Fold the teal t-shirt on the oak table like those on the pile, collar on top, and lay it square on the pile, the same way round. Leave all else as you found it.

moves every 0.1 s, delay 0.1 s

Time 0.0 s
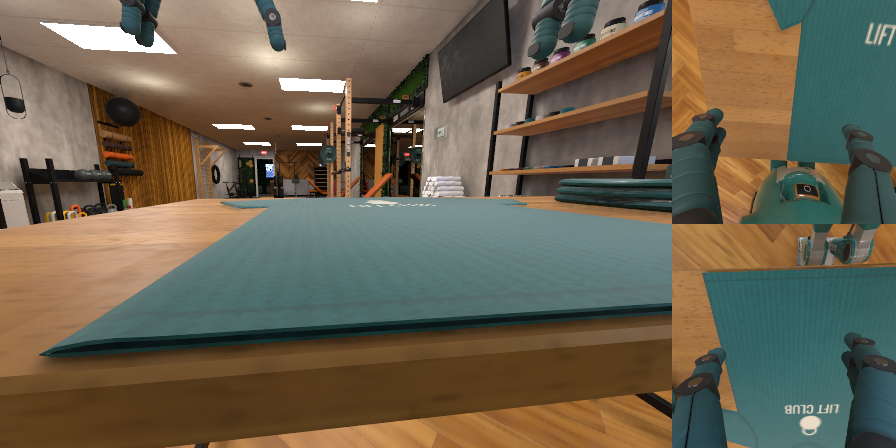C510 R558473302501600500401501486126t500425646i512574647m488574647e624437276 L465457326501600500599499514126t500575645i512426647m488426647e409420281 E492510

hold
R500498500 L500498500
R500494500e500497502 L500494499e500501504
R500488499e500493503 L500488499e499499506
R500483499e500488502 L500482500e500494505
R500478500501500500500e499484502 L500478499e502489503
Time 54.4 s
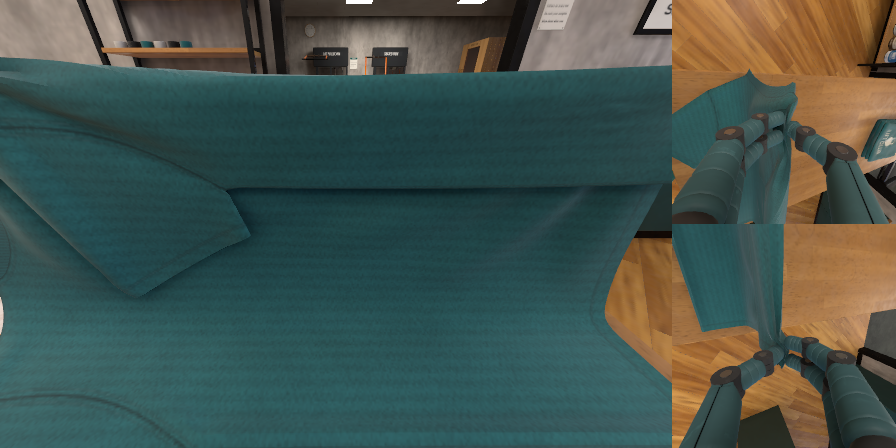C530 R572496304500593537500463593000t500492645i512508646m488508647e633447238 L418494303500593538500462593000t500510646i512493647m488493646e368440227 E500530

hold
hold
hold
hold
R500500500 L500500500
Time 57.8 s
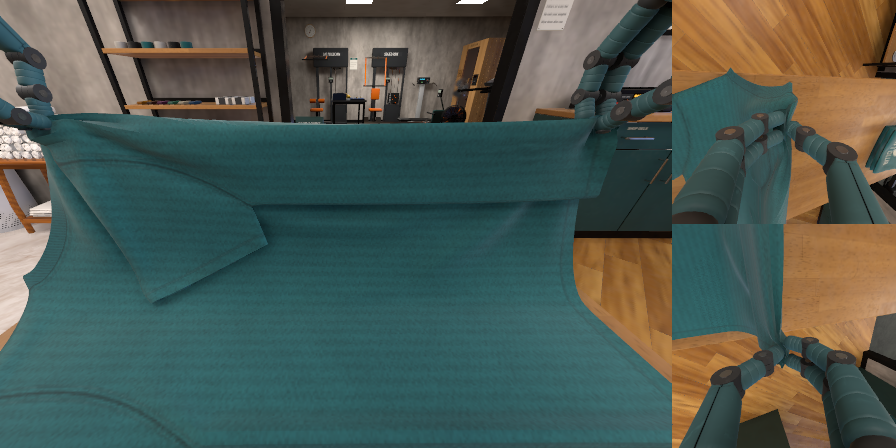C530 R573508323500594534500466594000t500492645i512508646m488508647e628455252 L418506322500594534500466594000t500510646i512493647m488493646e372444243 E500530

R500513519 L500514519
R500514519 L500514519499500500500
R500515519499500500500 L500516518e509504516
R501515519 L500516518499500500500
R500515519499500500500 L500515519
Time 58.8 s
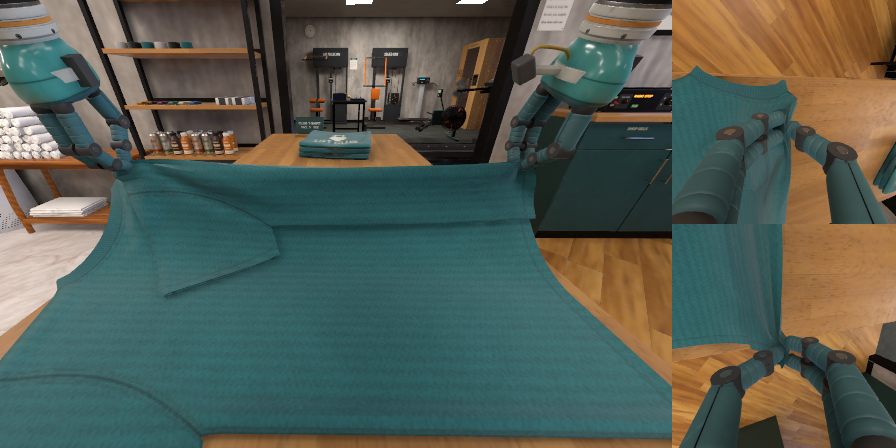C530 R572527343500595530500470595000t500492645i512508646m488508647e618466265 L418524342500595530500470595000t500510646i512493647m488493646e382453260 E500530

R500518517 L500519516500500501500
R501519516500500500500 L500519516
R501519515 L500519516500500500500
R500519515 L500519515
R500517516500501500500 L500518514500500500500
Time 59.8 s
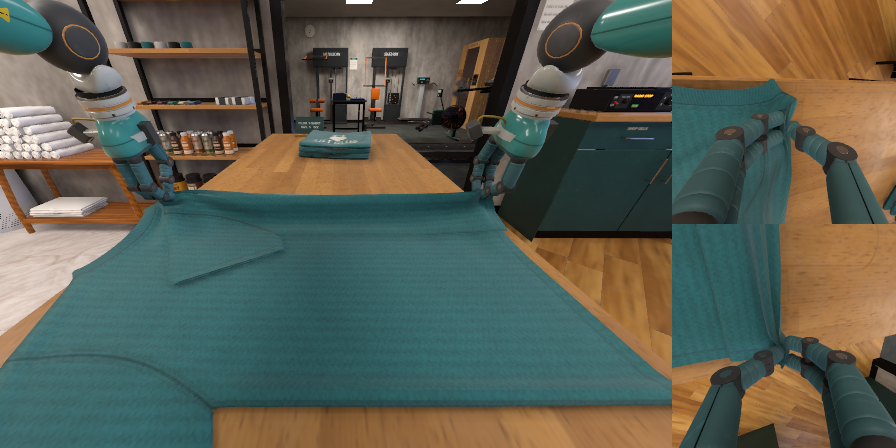C530 R572546360500596529500471596000t500492645i512508646m488508647e604478276 L418543360500596529500471596000t500510646i512493647m488493646e395467274 E500530

R500509514501500500500 L499509513
R499508514 L499508513
R500507513501500500500 L500507513501500501500
R500506512 L500507512
R500506511501500500500 L500506511501500500500
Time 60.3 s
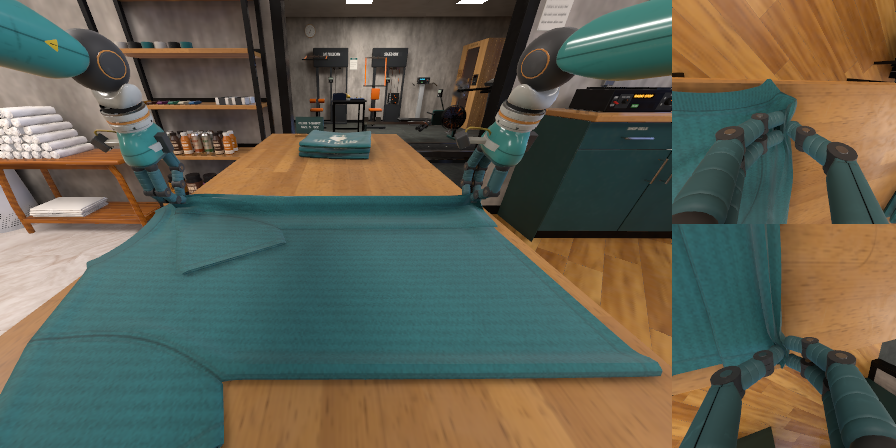C530 R572551367500595530500470595000t500492645i512508646m488508647e596481280 L418548367500595530500470595000t500510646i512493647m488493646e402473278 E500530

R500505510 L500506509
R500503506 L500504505
hold
hold
hold
hold
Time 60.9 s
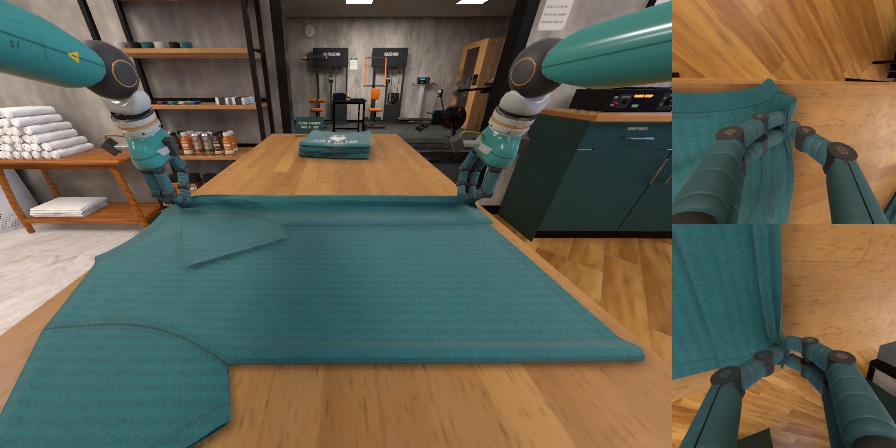C530 R572552371500595531500469595000t500492645i512508646m488508647e591483282 L418550370500595531500469595000t500510646i512493647m488493646e407476281 E500530

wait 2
R500500501t500518490i500486493m500486492 L500499501t500479488i500516492m500513493
R500500502t500502496i500500497m500500497 L500499502t500495495i500501497m500499498
R500499503t500485500i500515500m500516500 L500500503t500513499i500484499m500484500
R500499503t500478501i500520501m500519501 L500500503t500520500i500479500m500481501
R499500502501500500500t500477502i500520502m500521501 L500500502t500521501i500479500m500480501
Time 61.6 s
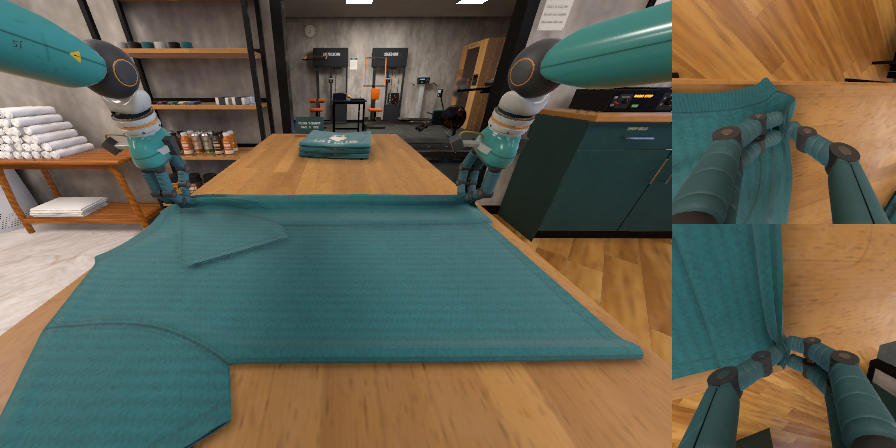C530 R572552371500595531501469595005t500489644i512512645m488511646e590483282 L418550371500595531500469595005t500511644i512490646m488489646e408476281 E500530

R499500502t500488501i500511501m500511500 L501500502t500512500i500488500m500489500
R500500502t500497500i500504500 L501500502501500500500t500504500i500495500
R500500503 L500499503i500499500m500499500
R500500503 L499500503
R500499503 L500500503
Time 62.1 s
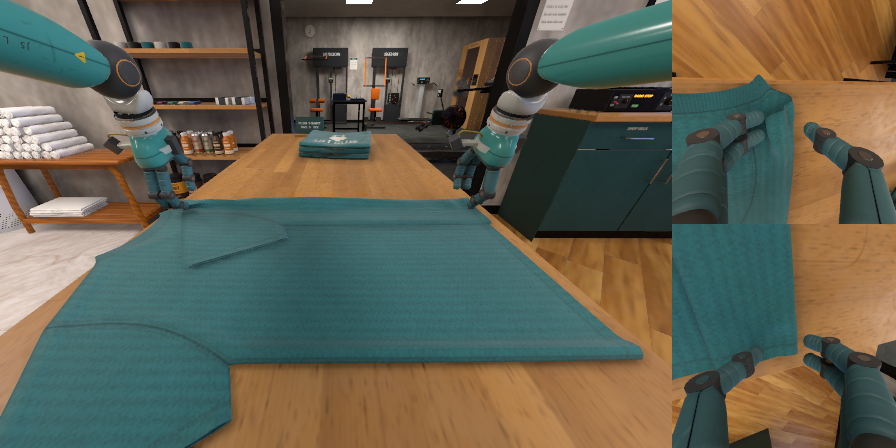C530 R572552373500595532500468595043t500469646i512529647m488529647e588483283 L418549372500595532500468595043t500531645i512471646m488471646e410477282 E500530

R500499503 L500500502
L500499502
R499500502501500500500 L500500502
R499499503 L500500503
R500500503 L500500503
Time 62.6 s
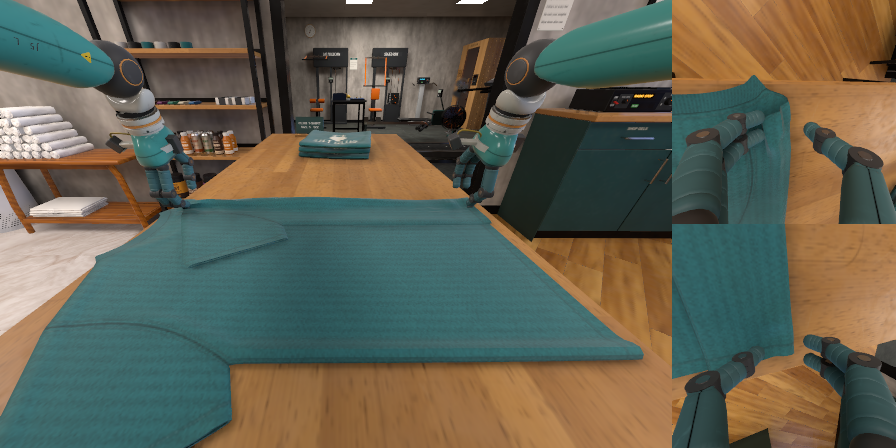C530 R572552374500595532501468595042t500470646i512529647m488530647e587483283 L418549374500595532500468595043t500531646i512471646m488471647e412477282 E500530

R500498503 L501498502501500500500
R500493502 L501493502
R500486501 L499486502500500500500
R501481501 L500481501499500500500
R501479500499500500500 L500478501
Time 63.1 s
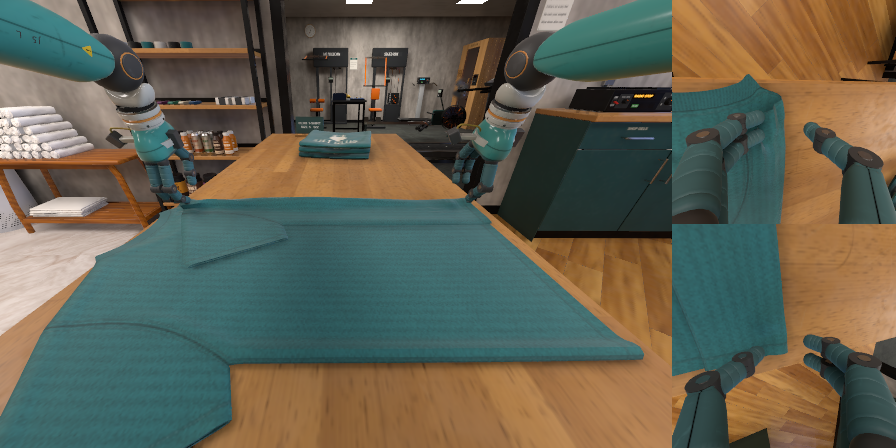C530 R572549375500595533501467595042t500470646i512529647m488530647e586481284 L418546375500595533500467595043t500531646i512471646m488471647e413476283 E500530

R500477500 L500477501499500500500
R499476500498500500500e502484502 L500476500
R500476499497500500500e499483503 L501476499498500500500
R500476497496500500500e497486502 L500477497496500500500
R500476494496500500500e500487500 L500476495495500500500
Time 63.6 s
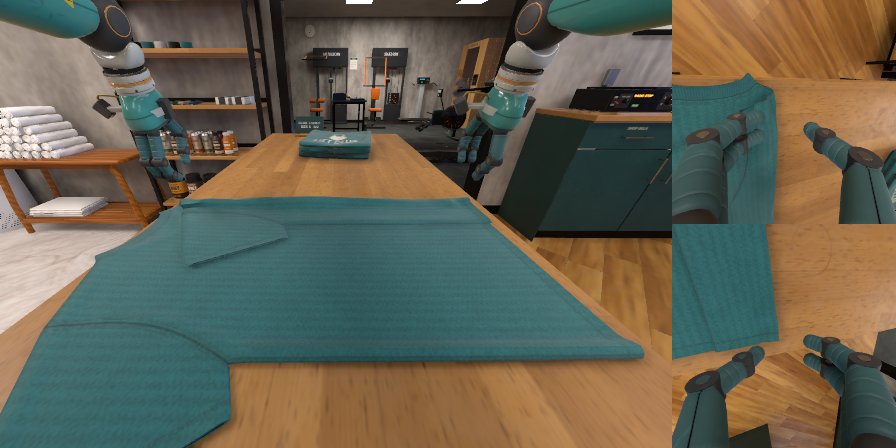C530 R572536375500595530501470595042t500470646i512529647m488530647e587474285 L418534375500595530500470595043t500531646i512471646m488471647e412469283 E500530

R500479490496500500500e504488499 L500478491495500500500
R501481487495500500500 L501481487496500500500
R500482485495499500500 L500481486496500500500
R499485484496499500500 L499485485496500500500
R501487485497500500500 L500487486496500500500
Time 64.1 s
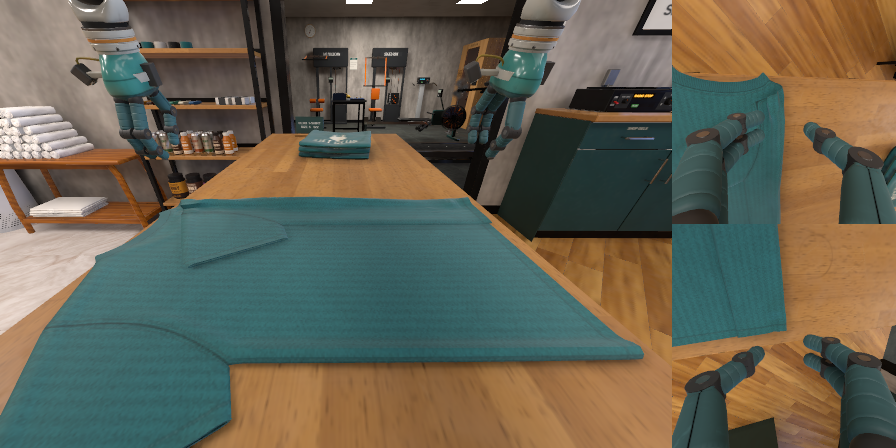C530 R572525370500598522500478598042t500470645i512529647m488530647e589468284 L418522369500597523501477597043t500531646i512471646m488471647e410462282 E500530

R501489487497500500500 L500489487497500500500
R500492489497500500500 L500492488497500500500
R500496493 L500496493
hold
hold
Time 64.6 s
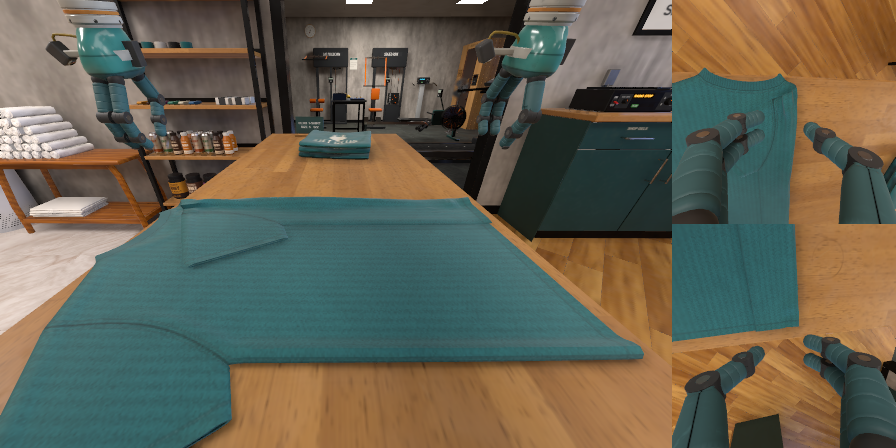C530 R572520363500598518500482598042t500470645i512529647m488530647e595465282 L418517363500598517501483598043t500531646i512471646m488471647e405458279 E500530

hold
B499499500
B491495500
B479489500
B468483500
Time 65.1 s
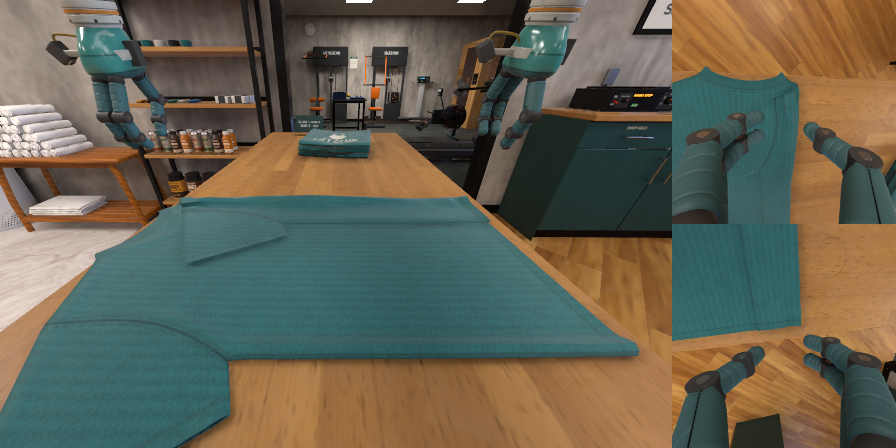C530 R573520363500599517500483599042t500470645i512529647m488530647e595465282 L418518363500599517501483599043t500531646i512471646m488471647e405457279 E500530

B464481500
B470484500
B484491500
hold
hold
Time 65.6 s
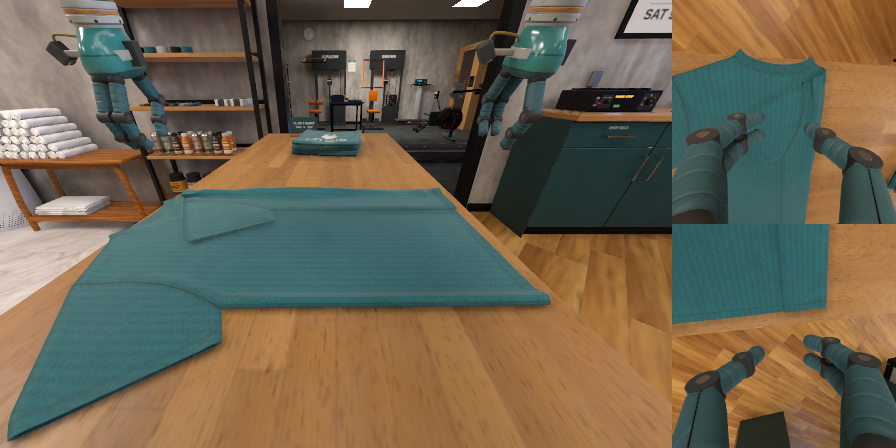C530 R573519363500598518500482598042t500470645i512529647m488530647e594465283 L418516363499598518501482598043t500531646i512471646m488471647e404458281 E500530

hold
hold
hold
hold
hold
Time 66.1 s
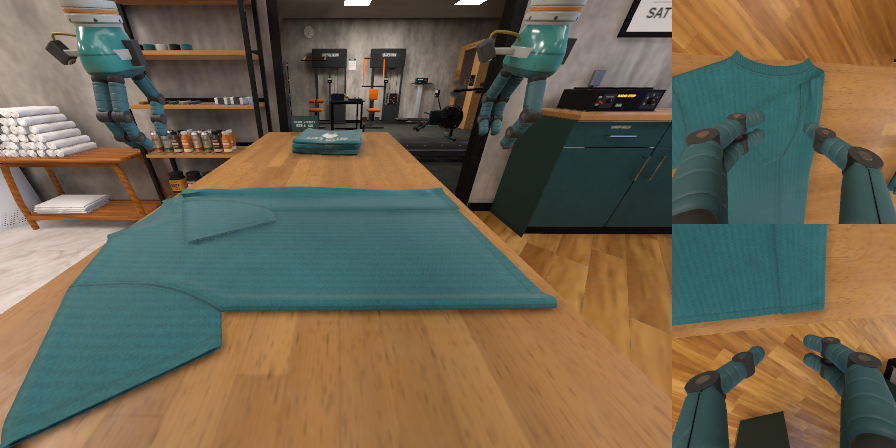C530 R573520363500598518500482598042t500470645i512529647m488530647e595465282 L418517363500598518501482598043t500531646i512471646m488471647e404458280 E500530

hold
hold
R499500494499500500500t500502500i500498500m500498500 L502500492499500500500t500498500i500501500m500502500
R498501489498500500500t500503500 L504501485498500500500t500497500i500502500
R498501487498500500500t500508498i500493499m500494499 L504501479498500500500t500491498i500506499m500506499
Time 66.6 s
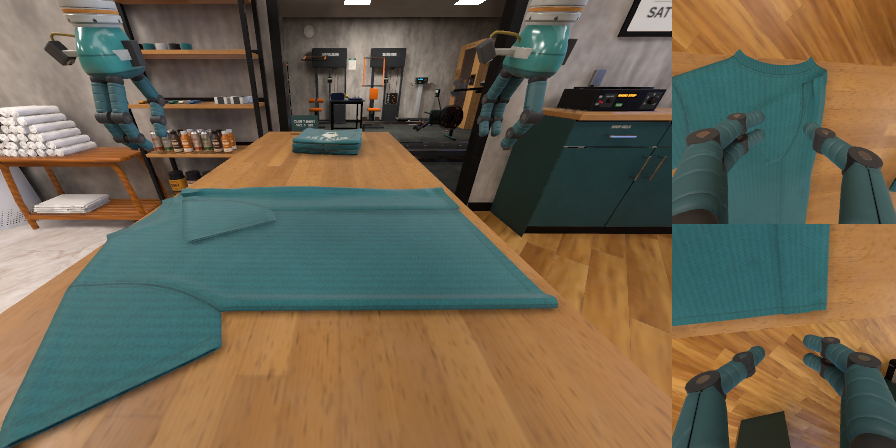C530 R572520362500599516500484599041t500471646i512529647m488529647e595465281 L419517360500599516501484599042t500530646i512471646m488471647e404457279 E500530

R497500485498500500500t500502500i500498500m500498500 L506500477498500500500t500497500i500502500m500502500
R497501482497500500500t500499500 L507500474497499500500t500501500
R497502481496499500500 L507500472496499499500t500503501
R497503480496499500500i500501500 L507501470496500499500
R496503478496500500500 L508502467496500500500
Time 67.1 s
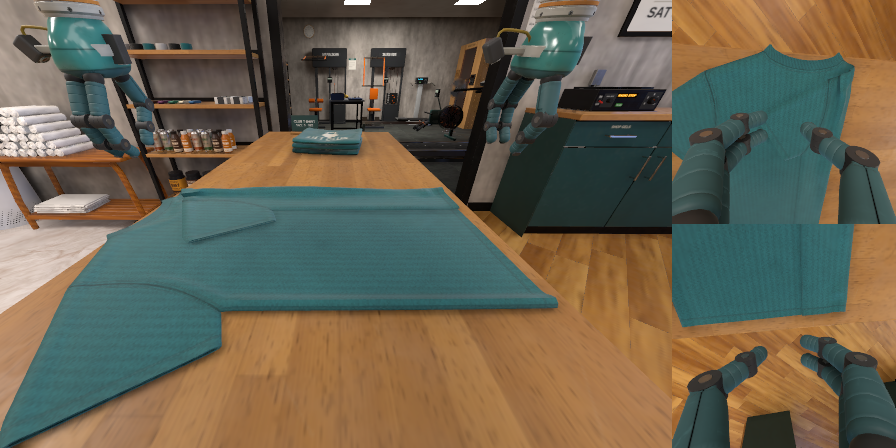C530 R571521352500599511500489599036t500473645i512526647m488526646e601466278 L422517346500599511500489599036t500527645i512474646m488474646e394454272 E500530

R496504477496500500500 L509502464496500500500
R496505476496500500500 L510502463495500500500
R496505475496500500500 L510502463495499499500
R495506475496500501500 L510503462496499499500
R495506475496500501500e511499492 L509504461496500500500
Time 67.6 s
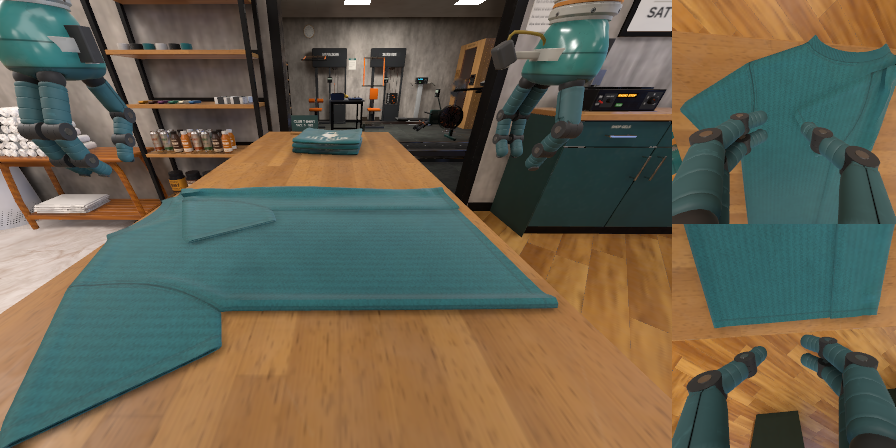C530 R568523339500600505500495600037t500472645i512526647m488526646e608467274 L428519326500600504499496600037t500528646i512474646m488474647e386452264 E500530

R495506474496500500500 L510505461496500500500
R496508474 L510507461e489495486
R496510474 L510510461e490495486
R495512475 L510513463
R496514477499500500500 L509515465
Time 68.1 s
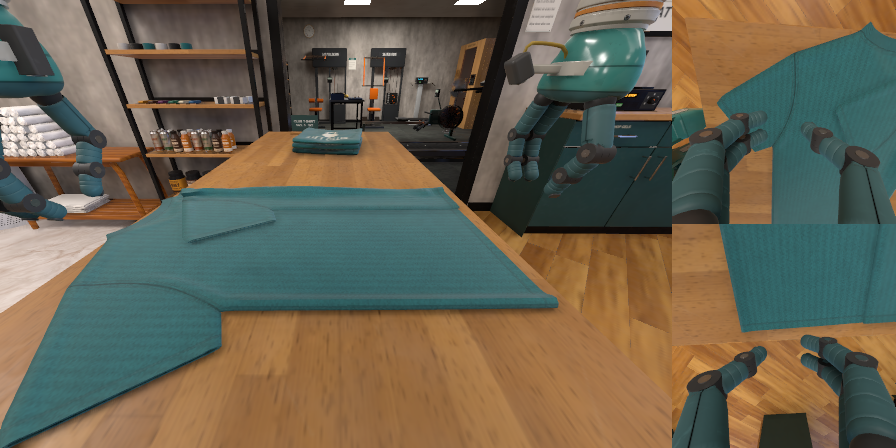C530 R566527325500600501500499600037t500472645i512526647m488526646e615467269 L433523304500600500499500600037t500528646i512474646m488474647e379450257 E500530

R496515479 L508517466
R496514480 L508517468
R497513481 L507516471
R497513482 L506515474
R497512485 L506513477
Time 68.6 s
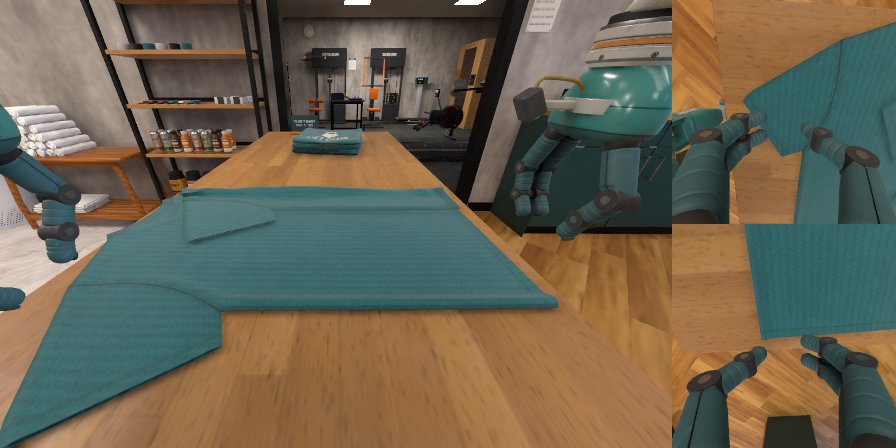C530 R564535313500600500500500600037t500472645i512526647m488526646e619470264 L438532286500600500499500600037t500528646i512474646m488474647e375452252 E500530

R498511488 L505511481
R499506493 L503507489
hold
L500500500
R500500500 L500500500
hold
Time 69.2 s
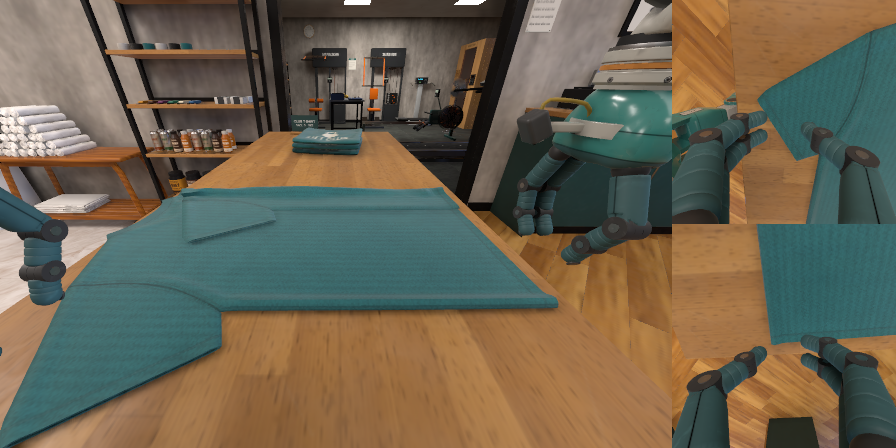C530 R563538309500600500500500600037t500472645i512526647m488526646e621471262 L439536280500600500499500600037t500528646i512474646m488474647e375454252 E500530

R500503500 L499503499
R500506501 L499506499
R501509502 L499509499
R501510502 L499510499
R501511502 L498511498501500500500
R500512502 L498512498e500502501
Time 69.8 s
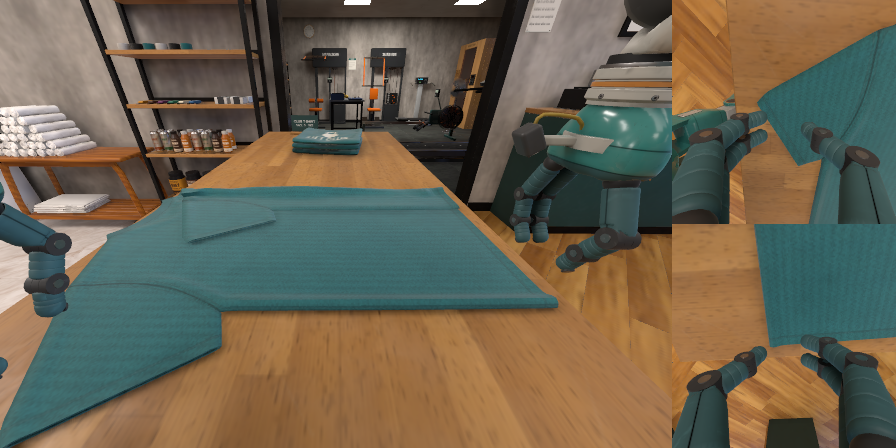C530 R563542309500600500500500600037t500472645i512526647m488526646e621473262 L439539279500600499499501600037t500528646i512474646m488474647e375456252 E500530

R500513501 L498513498
R501513501 L499513499
R501513501 L499513499
R500514501 L499514499
R500513501 L500514499
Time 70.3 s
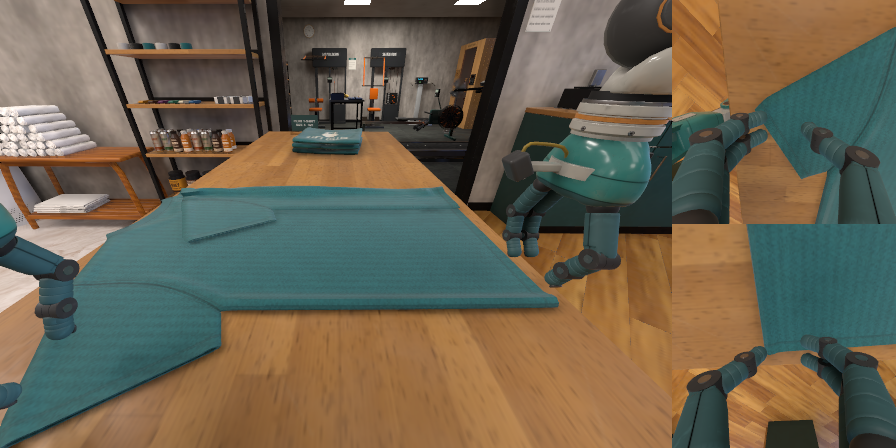C530 R564549310500600500499500600037t500472645i512526647m488526646e620476262 L438546278500600500499500600037t500528646i512474646m488474647e375458253 E500530

R500512500 L500513500
R500511500e498502501 L500511500
R500511500 L500510499
R500509500 L500509500
R500508500 L500508500
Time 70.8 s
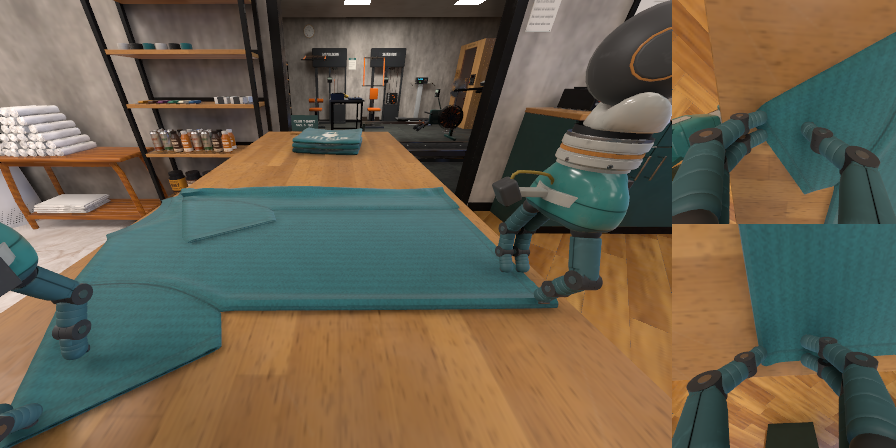C530 R564555310500600500499500600037t500472645i512526647m488526646e619479263 L438553278500600500499500600037t500528646i512474646m488474647e375462254 E500530

L500504500
R500501500
hold
Ri500501500 Lm500499500
Rt500503500i500496500m500497500 Lt500496500i500504500m500503500
R500501502t500504500m500496500 L500501502t500495500m500504500
R500502504t500504500i500496500 L500502504t500495500i500505500
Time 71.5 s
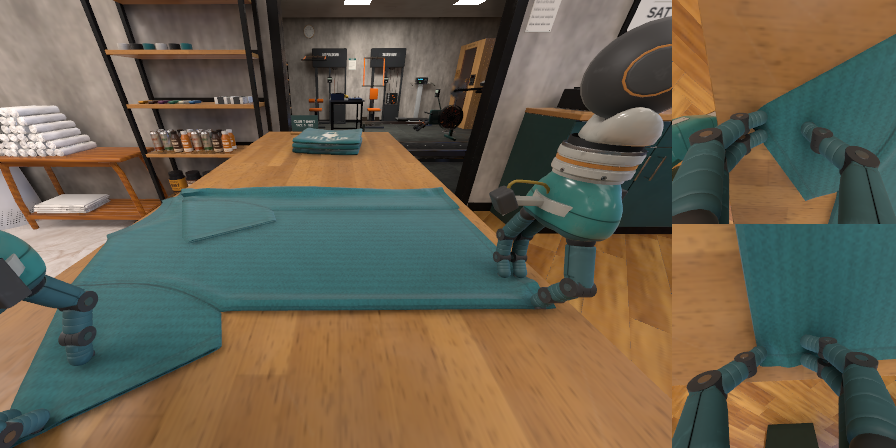C530 R564557310500600500499500600036t500473645i512525646m488526646e619480263 L438555278500600500499500600036t500527646i512474646m488474646e375464255 E500530

R500502504t500504500i500495500m500496500 L500502505t500495500i500505500m500504501
R500501503t500504500i500496500m500496500 L500501505t500495500m500504501
R500501503t500504501i500496501m500497501 L500501504t500495500i500504500
R500501504t500504501i500496501m500497501 L500502504t500495500i500504500m500505500
R500501504t500505500i500496500m500497501 L500502504t500495500i500505500m500505500
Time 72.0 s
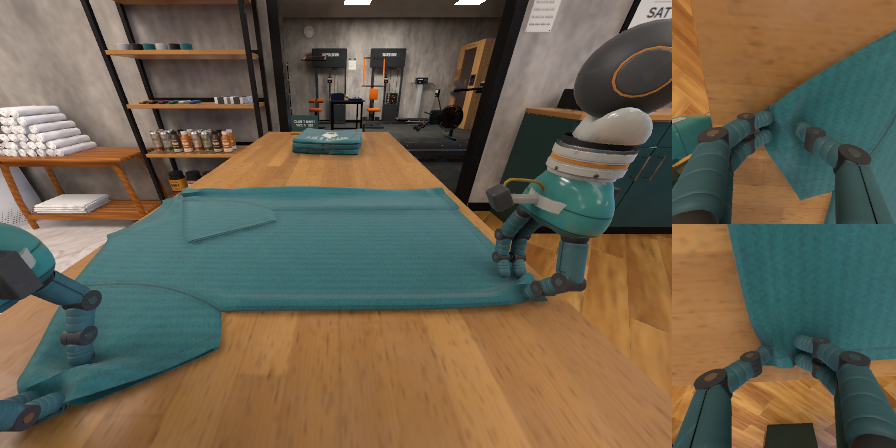C530 R564557312500600500499500600022t500479645i512518646m488519646e618481264 L438555280500600500499500600022t500519646i512480646m488479646e376464255 E500530

R500501504t500506500i500495500m500496501 L499502504t500495500
R500501504t500506499i500495500m500496500 L499502504t500495500i500505500m500504500
R500501503t500505500m500496501 L500501504t500495500i500505500m500504501
R500501502t500505500i500496501m500496501 L500501503t500495500
Rt500505500i500496500 Lt500495500i500505500m500504500
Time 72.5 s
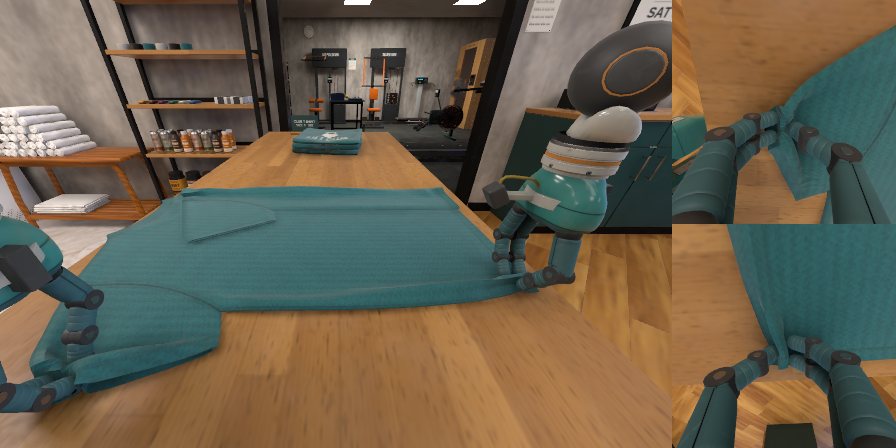C530 R564557314500600500499500600008t500486645i512511646m488512646e617481265 L438555282500600500499500600009t500512646i512487646m488485646e376464256 E500530

Rt500506500i500495500m500495500 Lt500495500i500505500m500505500
Rt500506500i500494500m500495500 Lt500495500i500505500
Rt500506500m500495500 Lt500494500i500505500m500504501
Rt500502499i500493499m500494500 Lt500494499i500505500m500504500
Ri500498499m500493499 Lt500498499i500506499m500505500
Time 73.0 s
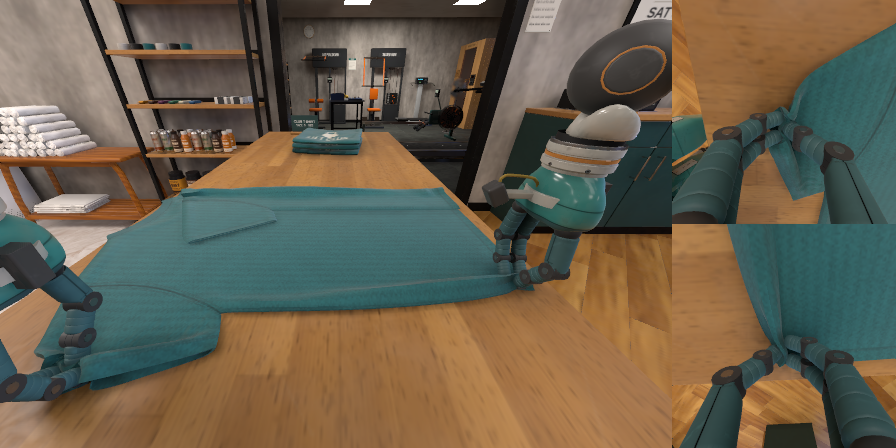C530 R564557314500600501499499600001t500490647i512508648m488508647e617481265 L438555282500600501499499600000t500507646i512492647m488490647e376464256 E500530

Rt500506497i500496498m500497498 Li500507499m500506500
Rt500515494i500490496m500492496 Li500503499m500507500
Rt500523489i500484492m500486492 Lt500491497i500506498m500504498
Rt500527486i500480490m500481491 Lt500482492i500512494m500510495
Lt500475486i500518490m500516491
Lt500474485i500519490m500518491
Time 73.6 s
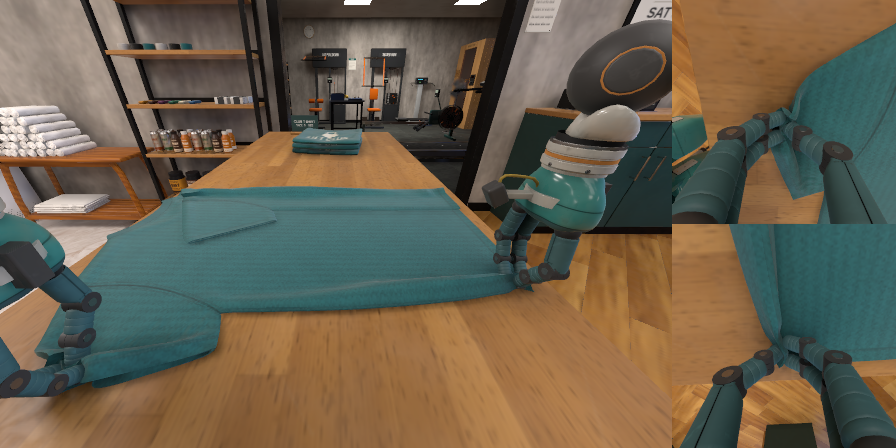C530 R564557314500600500499500600000t500491647i512506647m488507647e617481265 L438555282500600501499499600000t500507647i512494648m488493647e376464256 E500530

hold
Lm500517491
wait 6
R500500500 L500496500
R500498500 L500490500
R500496501 L500487501
R500495501m500481490 L500487502
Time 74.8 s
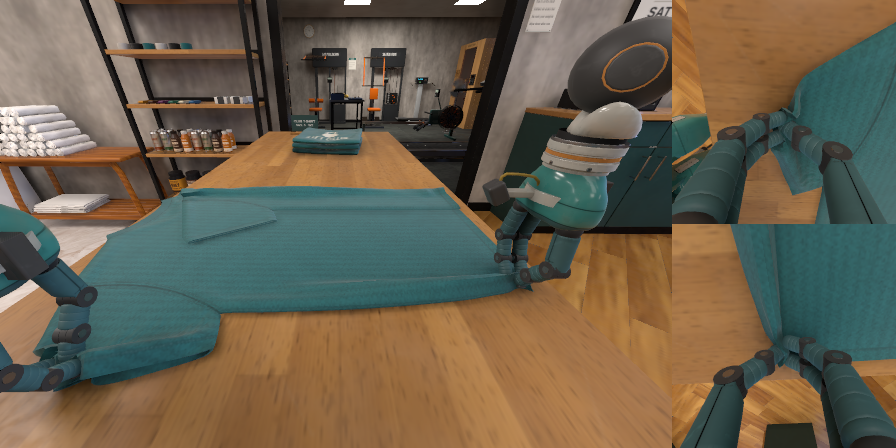C530 R564556314500600500499500600000t500492646i512506647m488507647e617480265 L438552282500600500499500600000t500506646i512494647m488494647e376463255 E500530

R500495501 L500487504
R500495501 L500486504
R501495502 L500485506
R501495502 L500484508e502489500
R500495502 L500484510
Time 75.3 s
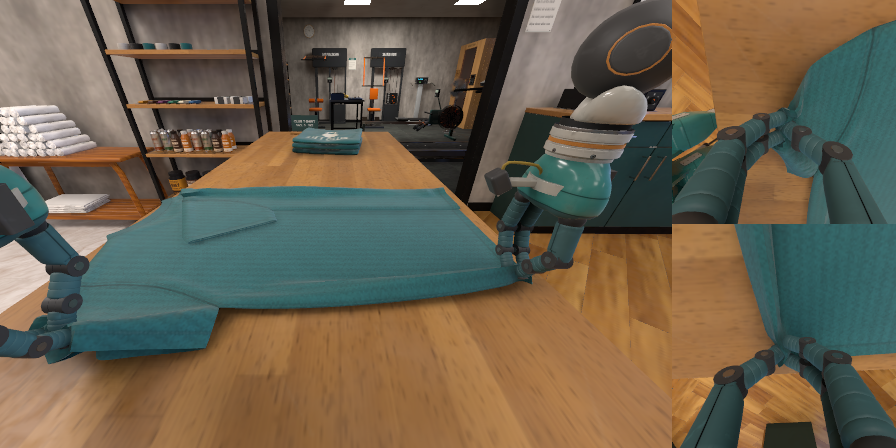C530 R564554315500600500499500600000t500492646i512506647m488507647e617479265 L438544285500600500499500600000t500506646i512494647m488494647e376459254 E500530

R500495503 L500483511
R500495504 L500483513
R500494506 L499483516
R500494507 L500483519
R499494507 L500484521
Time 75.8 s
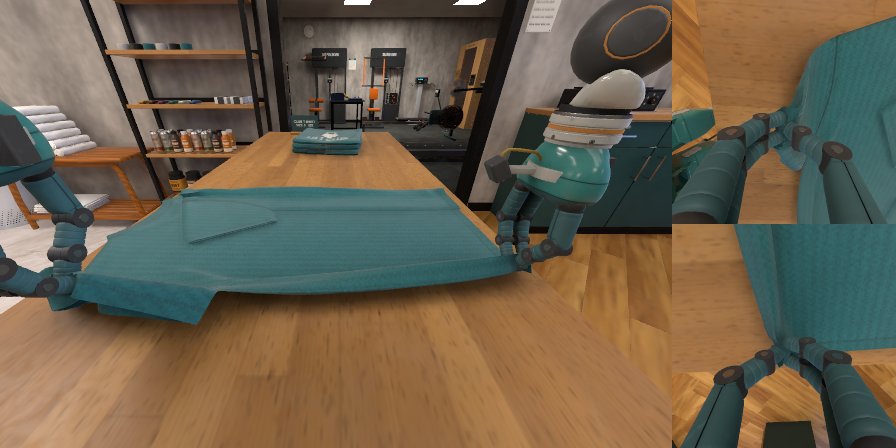C530 R564551317500600500500500600000t500492646i512506647m488507647e617478266 L438535292500600501499499600000t500506646i512494647m488494647e377454255 E500530

R499494507 L500485523
R500494508 L500485524501500500500
R500494509 L500486527
R500495509 L500487529501500500500
R500496510 L500489530501500500500
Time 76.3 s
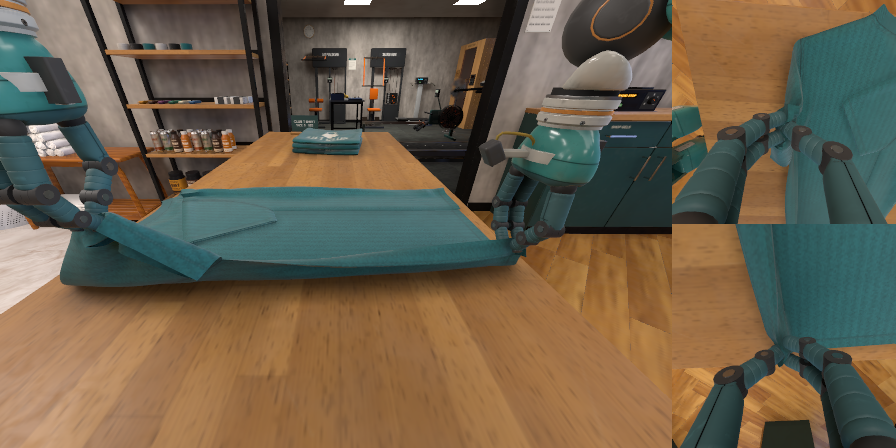C530 R563547322500600500500500600000t500492646i512506647m488507647e614477268 L438526306500600501499499600000t500506646i512494647m488494647e380452259 E500530

R500496510 L499491531502500500500e512497513
R500496510 L499493533
R500497511 L500494533502500500500
R500496512 L500496533503500500500
R500499511 L499499533503500501500
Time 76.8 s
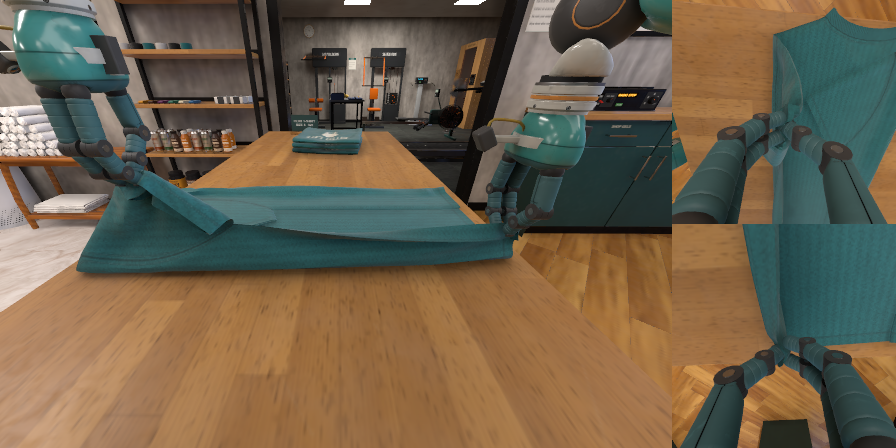C530 R563544328500600500500500600000t500492646i512506647m488507647e612476271 L437521324500600504499496600000t500506646i512494647m488494647e387452266 E500530

R500500510 L499502533503500501500
R500500510 L500503532503500500500
R500500510 L500505530503500500500
R499501510 L499507529503500500500
R500502509 L499509527503500500500
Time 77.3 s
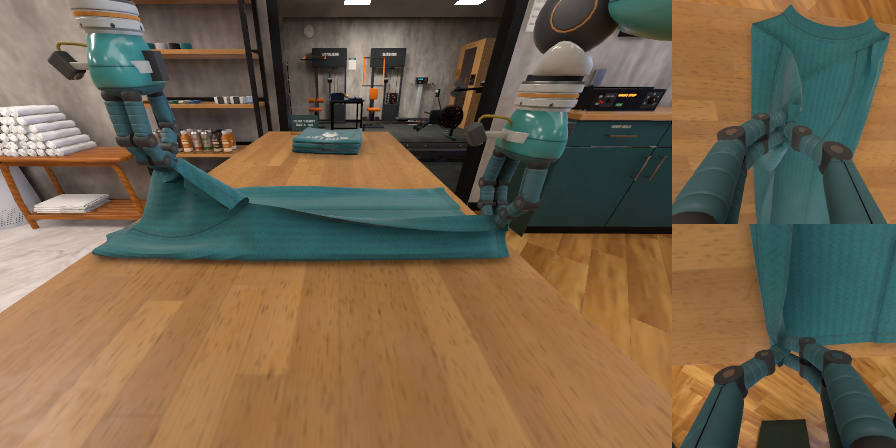C530 R563544333500600500500500600000t500492646i512506647m488507647e608477273 L437523341500600509499491600000t500506646i512494647m488494647e396455274 E500530

R500503508 L500511525503500500500
R500503508 L500512523503500500500
R500504507 L500513521503500500500
R500504506 L500513518
R500504506e495499503 L499514516502500500500
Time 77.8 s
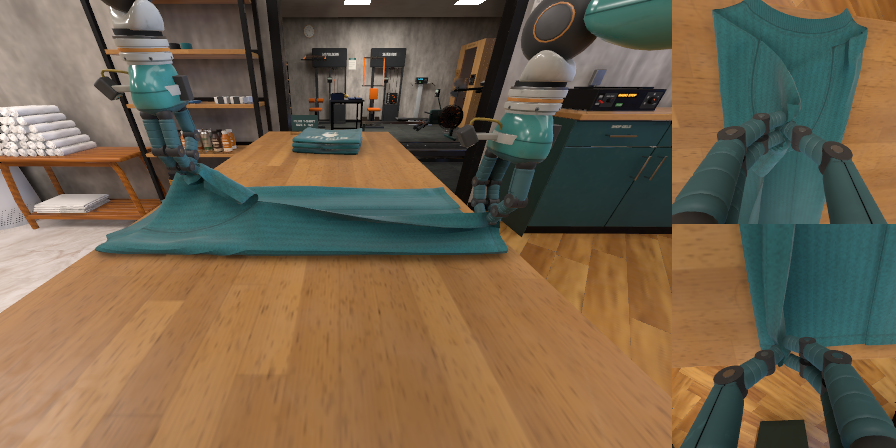C530 R563546337500600500499500600000t500492646i512506647m488507647e604478276 L437529355500599514499486599000t500506646i512494647m488494647e404461280 E500530

R500504505e496498502 L499515514502500500500
R500504504 L500515512502500501500
R500505503 L500515509502500501500
R500505503 L500515508
R500505502 L499514506501500500500
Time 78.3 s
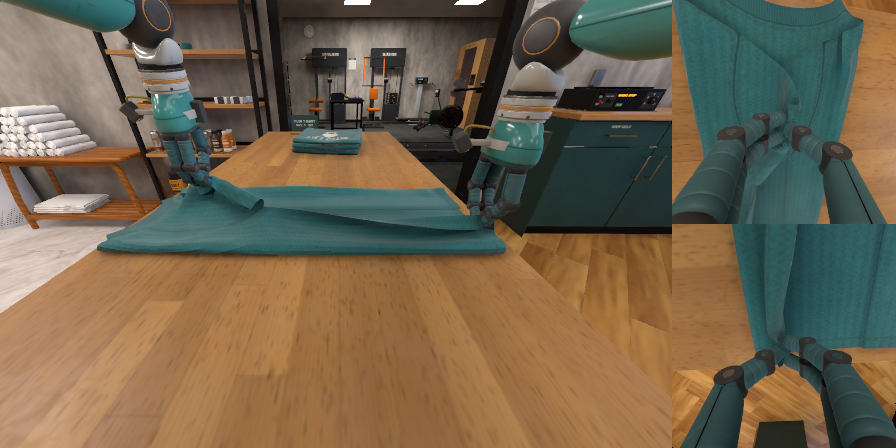C530 R563549340500600500499500600000t500492646i512506647m488507647e602478277 L437537362500599516499484599000t500506646i512494647m488494647e411467283 E500530

R500504502 L500513505
R500504501 L500513504501500500500
R500504500 L501513502
R500504500 L500511501
R500503501 L500509501
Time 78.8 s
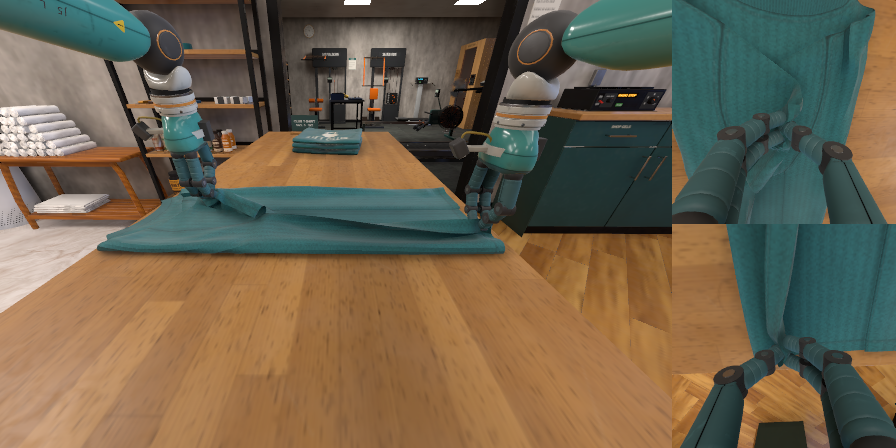C530 R563551340500600500499500600000t500492646i512506647m488507647e601480277 L437544364500598517499483598000t500506646i512494647m488494647e414472284 E500530

R500502500 L500506500
R500501500
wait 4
Rt500520488i500484492m500485492 Lt500479488i500515492m500513493
Rt500504495i500499497m500500497 Lt500496495i500500497m500499498
Rt500485499i500517500m500516500 Lt500517499i500484499m500483500
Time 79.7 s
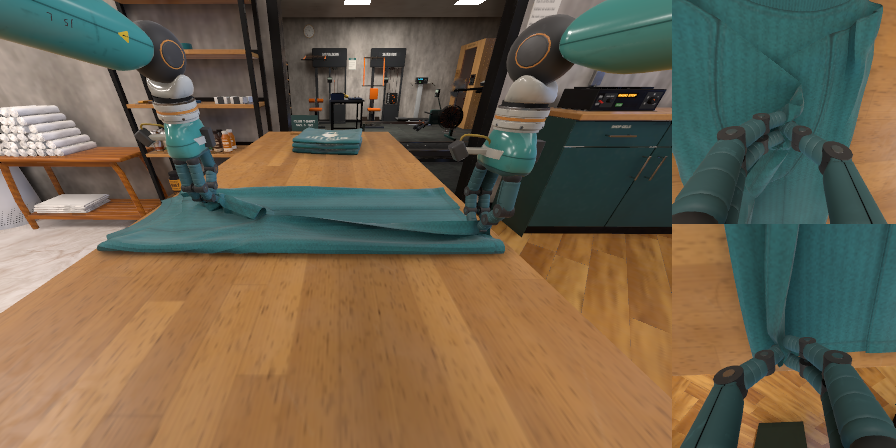C530 R563551341500600500499500600000t500492646i512506647m488507647e601480277 L437546364500598518499482598000t500506646i512494647m488493646e415473284 E500530

Rt500480500i500517500m500522501 Lt500524500i500479500m500481501
Rt500477501i500523501m500522501 Lt500525501i500477501m500479501
Rt500487500i500513500m500512500 Lt500513500i500487500m500488500
Rt500495500i500507500 Lt500504500
Rm500501500 Li500499500m500499500
